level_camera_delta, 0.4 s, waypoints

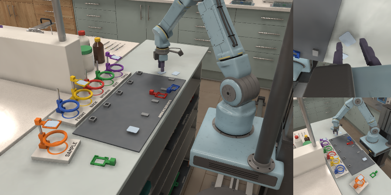R 70 600 1284, 0 100 -1, -22 1 98, 40. Camera 1529, -1 51 86, 100 2 0

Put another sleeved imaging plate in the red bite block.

R512496502500451500500
